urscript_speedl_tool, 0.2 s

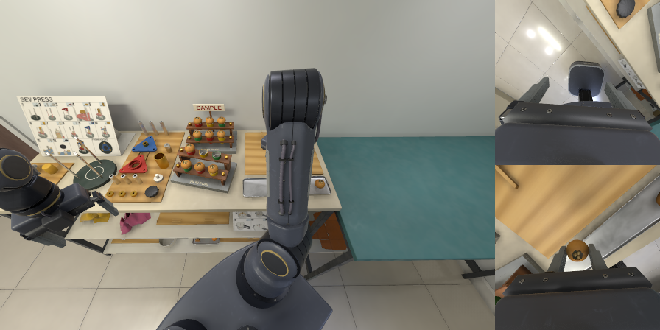R 114 583 505, 1 100 0, 81 -1 -59, 42. L -406 438 163, 0 100 0, 75 0 66, 110. Base. Head -41 50. Camera 687, 0 77 64, 100 0 0

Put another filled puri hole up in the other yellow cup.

speedl(in_tool([-0.076, -0.224, -0.064, 0.00, -0.04, 0.07]), a=5) # right
rq_move(161) # right
speedl(in_tool([0.000, 0.000, 0.000, 0.00, 0.00, 0.00]), a=5) # left
rq_move(0) # left
set_base([0.000, 0.000, 0.00])
set_head([0.00, 0.00])
